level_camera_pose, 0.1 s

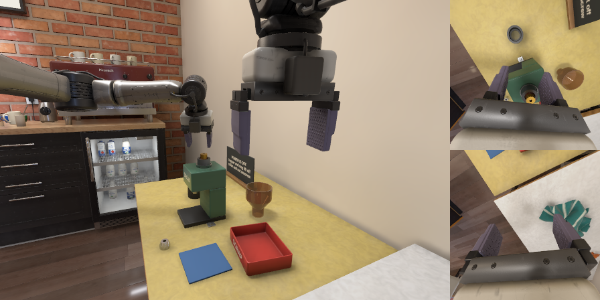R 72 50 272, 0 100 3, 98 -1 20, 94. L -84 138 712, 3 95 32, 100 0 -9, 56. Camera 375, 0 23 97, 100 -1 0
R518513318500600503598499520094 L479535428503595532600500491056

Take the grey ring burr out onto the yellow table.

L481532425509593536597500475056
